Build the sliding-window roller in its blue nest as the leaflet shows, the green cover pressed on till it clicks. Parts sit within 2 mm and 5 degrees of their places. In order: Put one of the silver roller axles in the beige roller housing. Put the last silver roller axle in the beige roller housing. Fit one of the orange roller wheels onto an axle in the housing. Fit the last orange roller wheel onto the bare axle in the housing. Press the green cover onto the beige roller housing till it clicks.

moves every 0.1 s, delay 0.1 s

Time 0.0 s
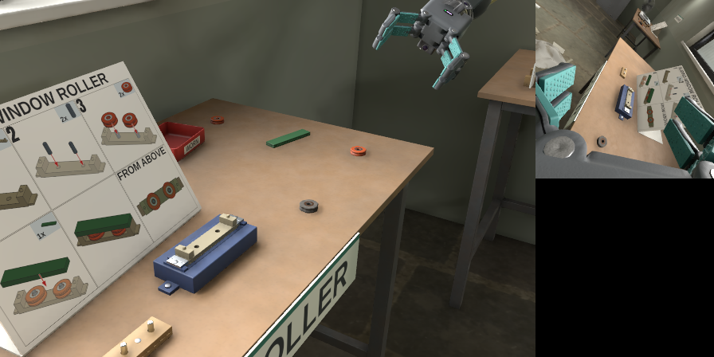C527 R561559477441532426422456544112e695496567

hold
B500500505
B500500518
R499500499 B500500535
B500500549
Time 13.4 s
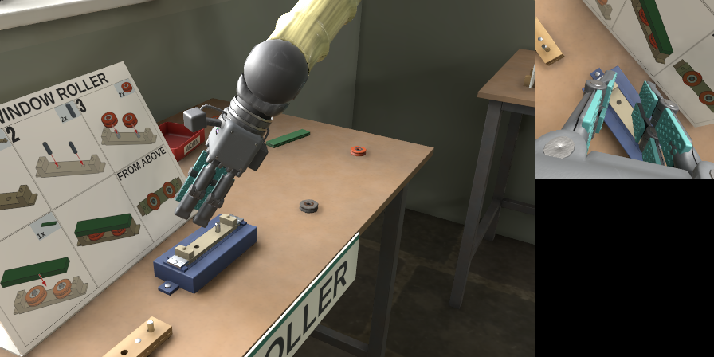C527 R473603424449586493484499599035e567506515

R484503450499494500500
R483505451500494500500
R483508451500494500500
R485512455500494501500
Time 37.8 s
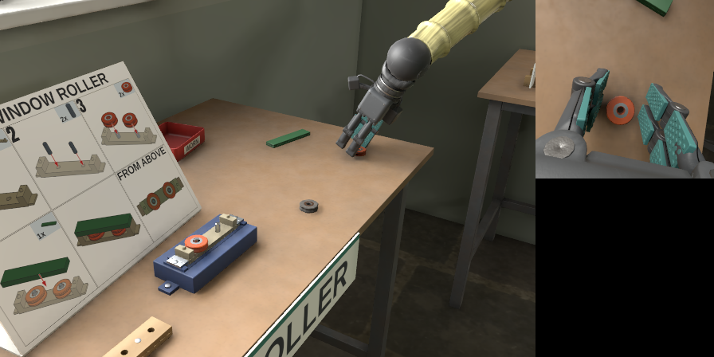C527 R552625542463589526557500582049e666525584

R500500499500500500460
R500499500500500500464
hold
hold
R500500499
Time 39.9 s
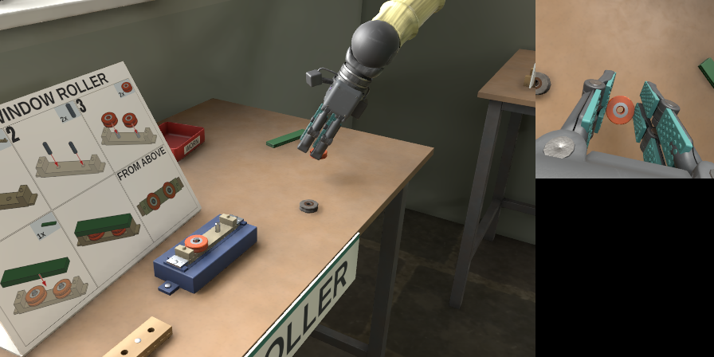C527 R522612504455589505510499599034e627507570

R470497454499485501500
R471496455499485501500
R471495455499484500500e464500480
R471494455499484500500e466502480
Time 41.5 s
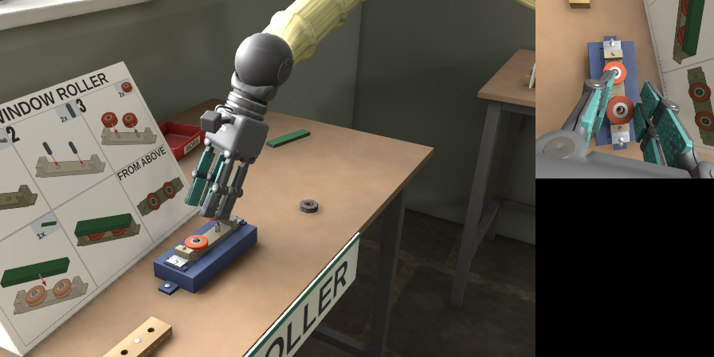C527 R479608439464589472438500579034e577515536

hold
hold
R501500500
hold
R501500501
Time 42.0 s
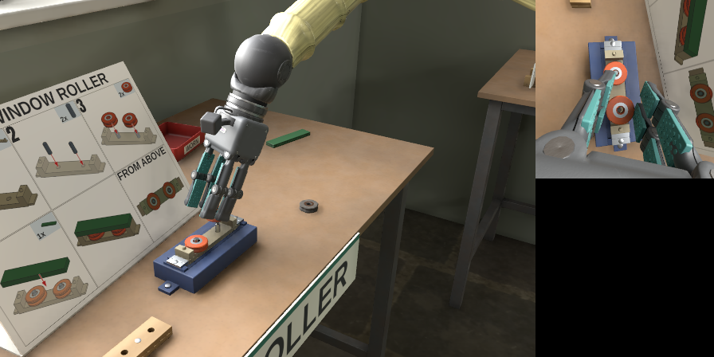C527 R479608439464589472438500579034e577515537

R501500501
hold
hold
R501504500
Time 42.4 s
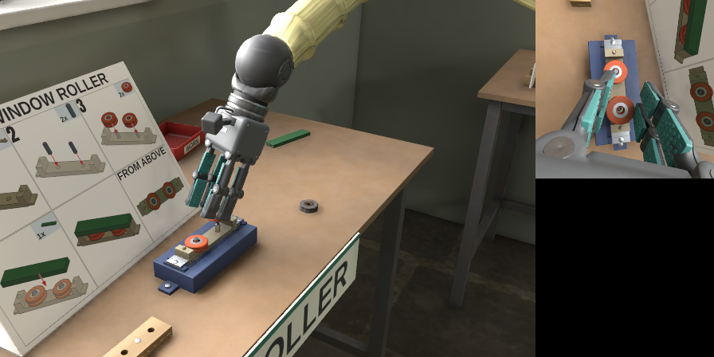C527 R480608440464589472438500579034e577515537

R501508500
R501509500
R500508500
R500508500
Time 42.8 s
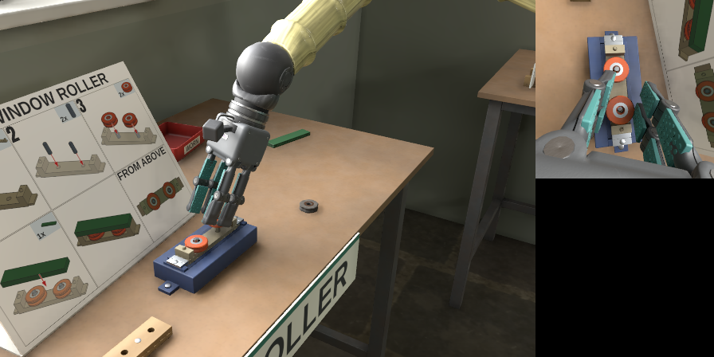C527 R480612440464589472438500579034e577516537

R500508500
R500509500
R501509500
hold
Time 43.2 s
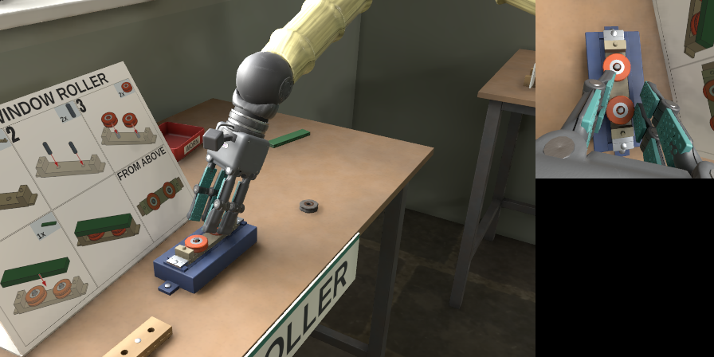C527 R480615440464589472438500579034e576518537

R500503500
R500503500
hold
R500503500500500500513
R500502500
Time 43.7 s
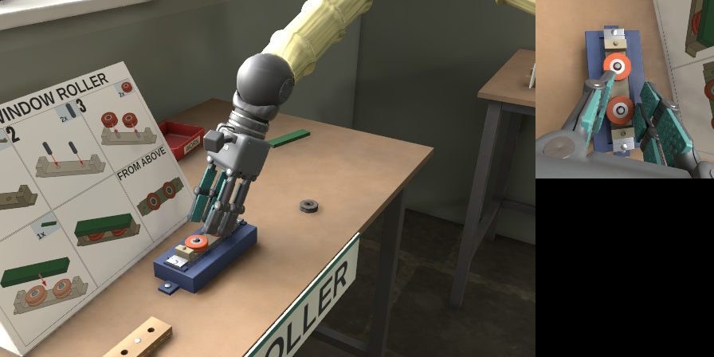C527 R480615440464589472438500579036e576518537

R500500500
R500497499
hold
hold
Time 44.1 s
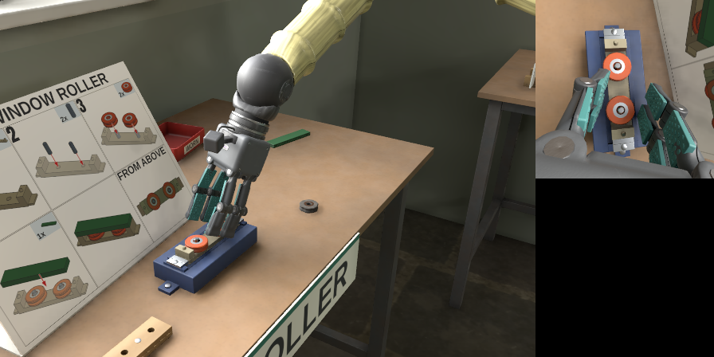C527 R480615440464589472438500579047e576518537

hold
hold
hold
R500500500
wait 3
R499492500
R500484501500500500503
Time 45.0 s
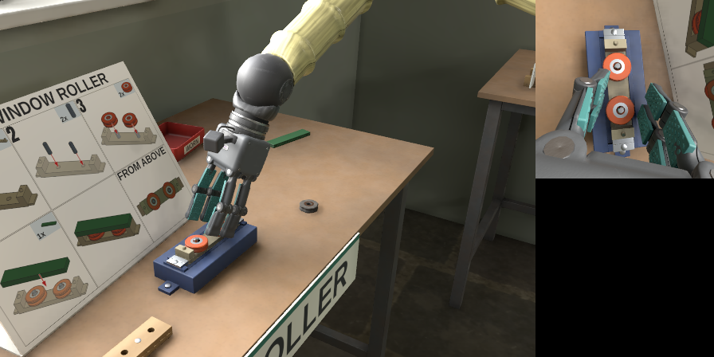C527 R480615440464589472438500579047e576517537

R502480504
R504479511500500500508
R507481526
R511485542500499500507
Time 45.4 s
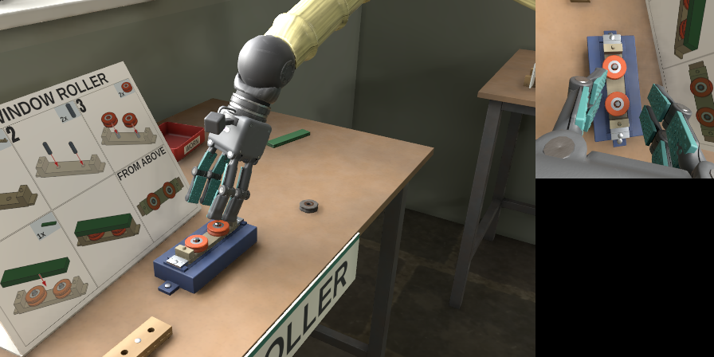C527 R481606444464589472438500579058e582514542

R514491550500498500500
R514495552500498500504
R514498552
R515500553500499500500
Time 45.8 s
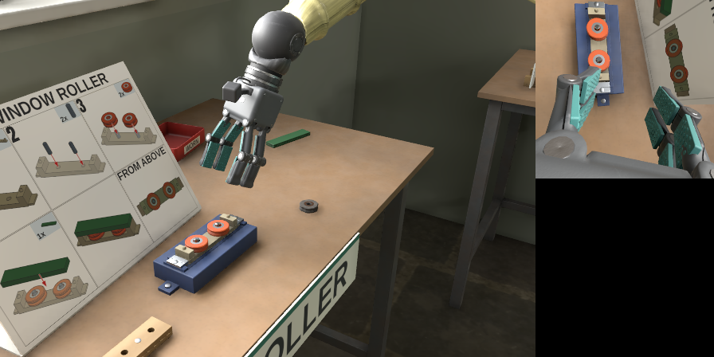C527 R487603465464589471437499577069e597517557

R516501555
R516501555500499500500
R515501553
R514502552500499499500
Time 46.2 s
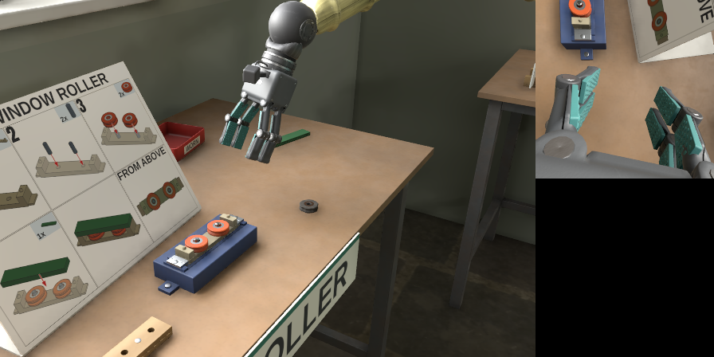C527 R494603489464588470436499576069e614522569

R514503552500498499500
R514504554
R515504554500499500500
R515504553
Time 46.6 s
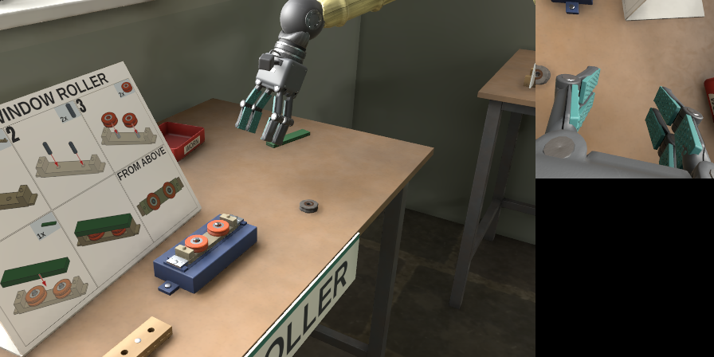C527 R500604513465588469434500575069e629528578

R515505552500499500500
R515506552e529517512
R515507552500499500500
R514509551
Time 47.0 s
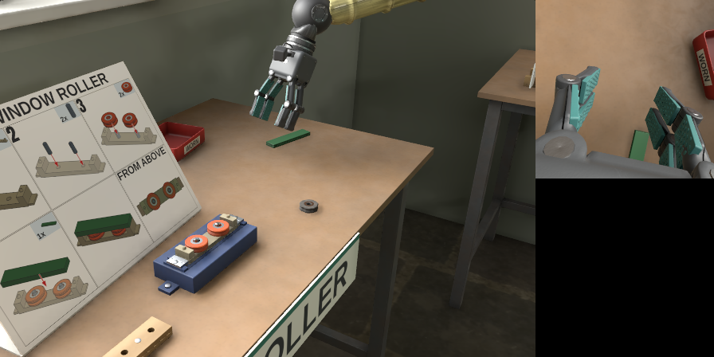C527 R506607536465588468433500574069e642535583

R513512548500499500500
R512514542500499500500
R508515528
R504513513
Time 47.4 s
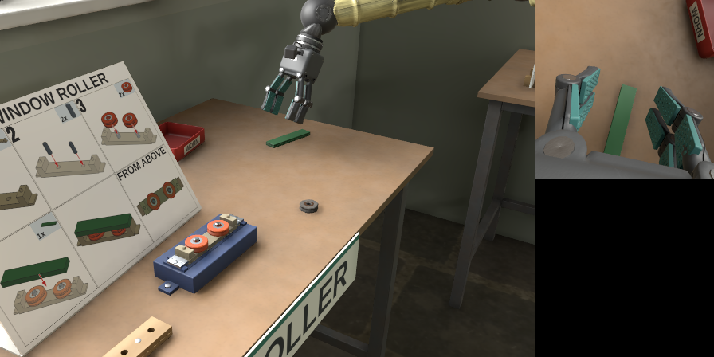C527 R512612556465588467432500573069e650540585

R501507504501500500500
hold
R500499499
hold
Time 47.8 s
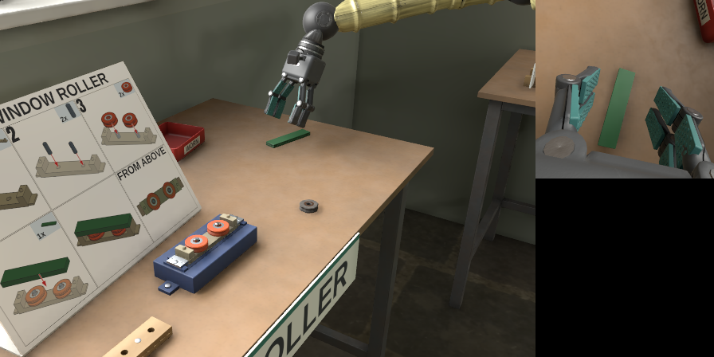C527 R513615558465588467431500573069e650541585

hold
hold
R499499497
hold
R499499498
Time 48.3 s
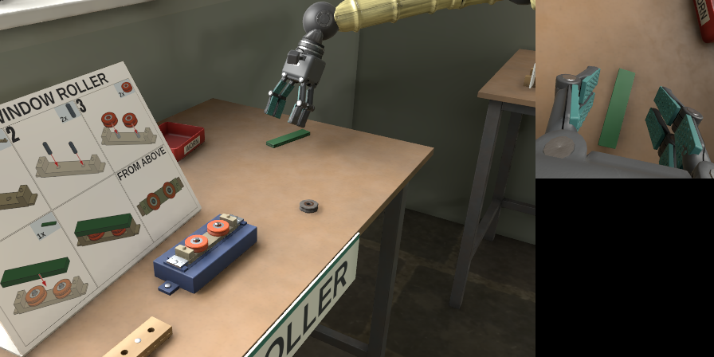C527 R512615558465588467432500573069e649541585

hold
hold
R501499500
R501504500500500500486
R501512500500501500500
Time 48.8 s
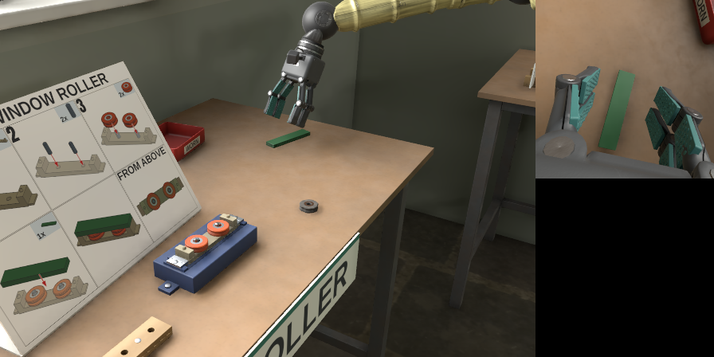C527 R512615558465588467432500573069e649541585

R500518500500501500475
R500518500
R500515499
R500510499
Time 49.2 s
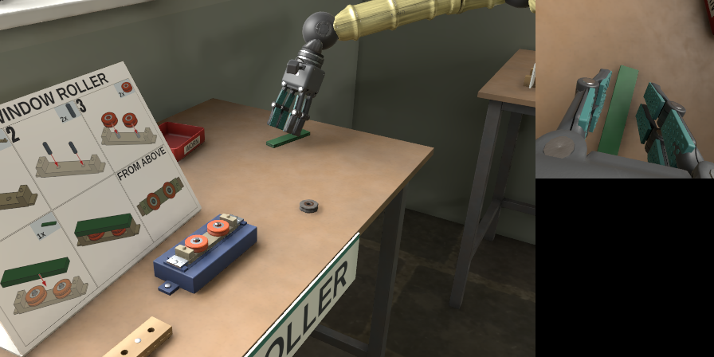C527 R512622558465588468432500573044e649544586

R500506499
R500504499
R500502499500500500497
hold
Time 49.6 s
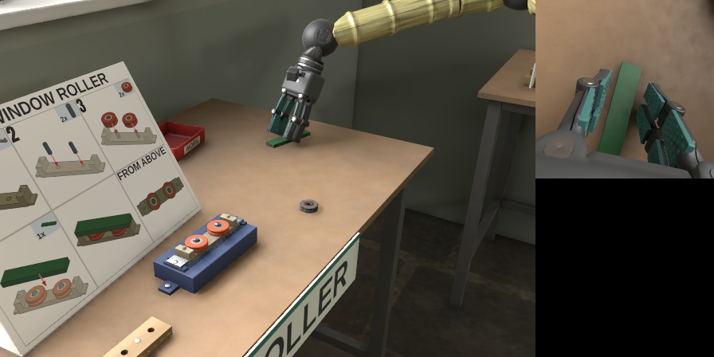C527 R512625558465588468432500574044e648544586

R500500500500500500490
R500500499500500500490
R500500499500500500467
hold
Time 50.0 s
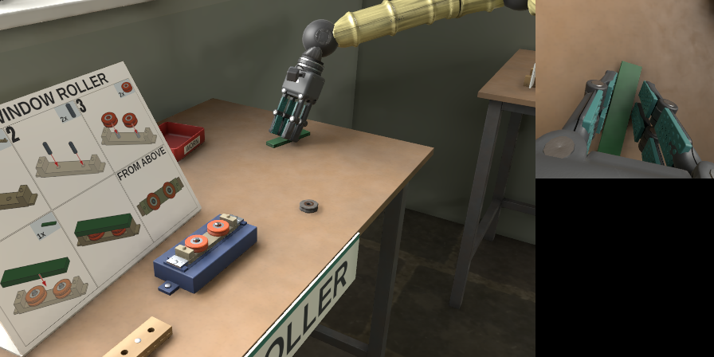C527 R512625558465588468432500574028e648544586

hold
hold
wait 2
R499485496
R498470491500499500500
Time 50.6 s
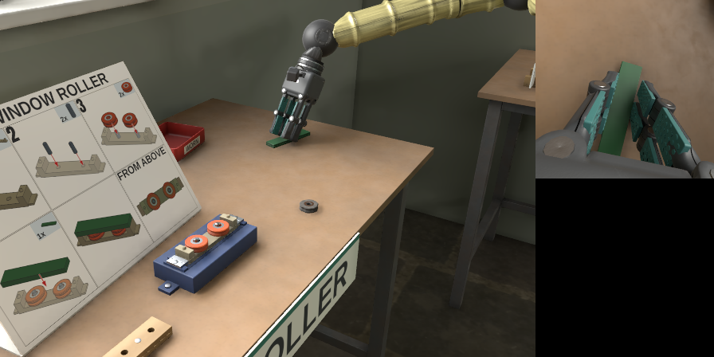C527 R513624558465588468432500573027e649543586

R495463478501498500500
R491465464500497500500
R487474453500497500500
R486483448500497499500
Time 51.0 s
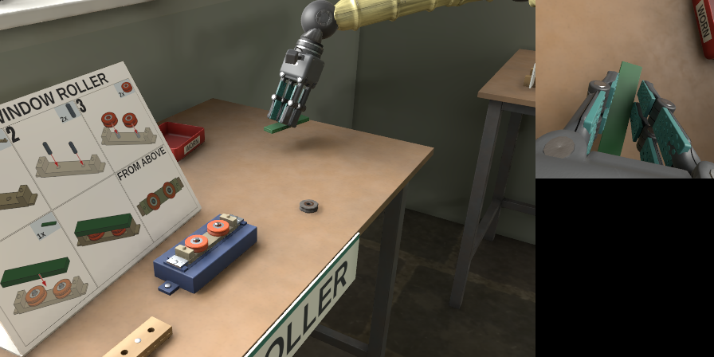C527 R510609546465588467430499571027e644536584

R486489446500496500500
R486491446500496500500
R487494446499497500500
R486494445499497500500
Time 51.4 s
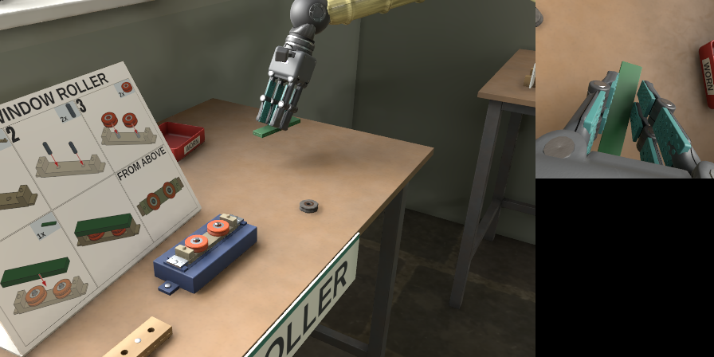C527 R504605523468588465426500568027e632531579

R486495445500497501500e469494487
R486495445500497501500
R487496445500497500500
R486496445500497500500
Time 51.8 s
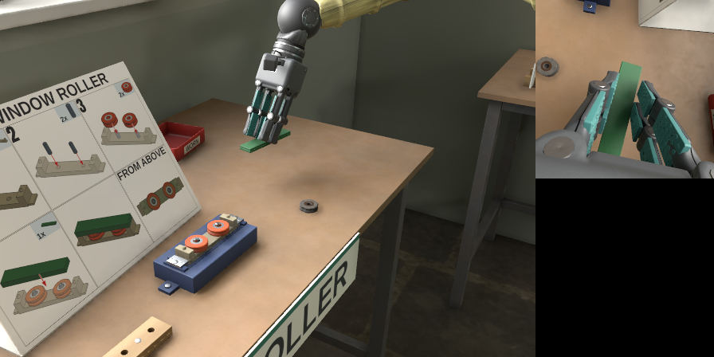C527 R498603499469588464423499564027e617527573

R486497446499497500500
R487497446499497500500
R487498447500497501500
R486499446500497501500
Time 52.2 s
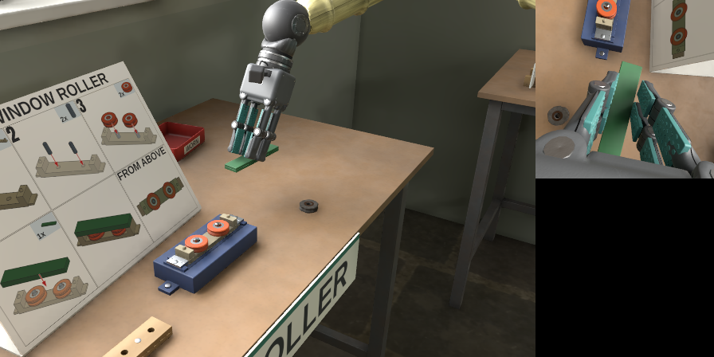C527 R492602475471588462420500560027e602524562

R486499446500497500500
R487500446500497500500
R487501445500497501500
R487503447499497501500
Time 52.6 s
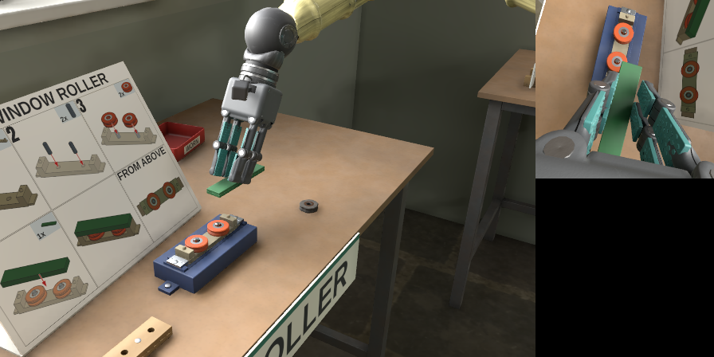C527 R486602452473588461418500557027e586521549

R489506452499497500500
R491508459500497500500
R494508474
R498507489
